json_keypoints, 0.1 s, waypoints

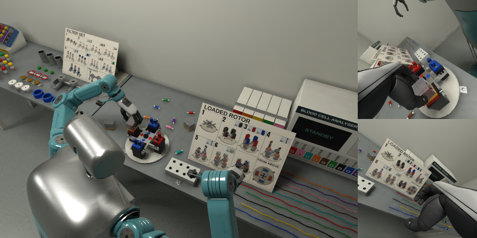R 399 -371 312, 0 0 -100, 100 0 0, 51, tips 15 14 124, 21 79 125, 4 80 125. L 439 220 149, 1 -1 -100, -31 95 -1, 34, tips 16 -23 124, 22 -72 125, 5 -72 125. Base. Camera 2 -539 1092, 48 48 -74, 70 -71 0
{"right": {"points": [399.0, -370.5, 431.5, 363.7, -370.6, 311.5, 434.4, -370.7, 311.5], "thumb": [15.0, 14.0, 124.3], "index": [21.3, 79.3, 125.0], "middle": [3.7, 80.1, 125.2]}, "left": {"points": [438.3, 221.0, 268.5, 431.0, 245.6, 148.3, 447.9, 194.6, 148.8], "thumb": [15.6, -23.2, 124.2], "index": [21.8, -71.7, 125.2], "middle": [4.7, -72.1, 125.0]}, "base": [0.0, 0.0, 0.000]}

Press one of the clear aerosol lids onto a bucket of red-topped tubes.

{"right": {"points": [399.0, -370.8, 431.1, 363.5, -370.9, 311.1, 434.8, -371.1, 311.2], "thumb": [15.1, 13.9, 124.3], "index": [21.6, 79.6, 125.0], "middle": [3.8, 80.6, 125.2]}, "left": {"points": [438.3, 221.2, 268.7, 433.3, 239.1, 148.6, 445.7, 201.5, 148.9], "thumb": [18.2, -53.6, 113.5], "index": [20.6, -50.4, 119.2], "middle": [4.9, -59.5, 121.1]}, "base": [0.1, 0.0, 0.000]}
